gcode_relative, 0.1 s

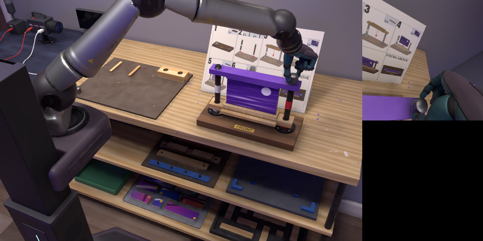R 501 -546 241, 0 0 -100, 87 -49 0, 18, tips 15 24 125, 15 69 125, 7 45 69, -10 42 62, -22 41 55. Base. Camera -499 -653 847, 69 35 -63, 42 -91 -4

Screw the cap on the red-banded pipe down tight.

G91 G1 X0.0 Y0.0 Z0.0 A0.0 B0.0 C0.0 S17.3
M100 (thumb) -5.8 2.5 0.1
M100 (index) 6.1 -2.6 0.3
